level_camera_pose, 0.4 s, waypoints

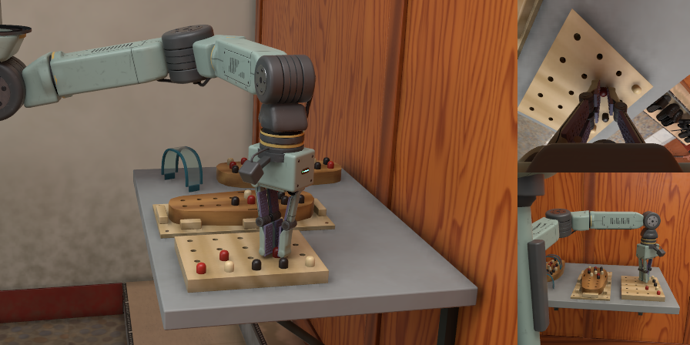R 41 423 1047, 0 100 0, 79 0 -61, 11. Camera 465, 1 29 96, 100 -3 0
R510606512500600500579500439011

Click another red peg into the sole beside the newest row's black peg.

R510598514500600500579500439000
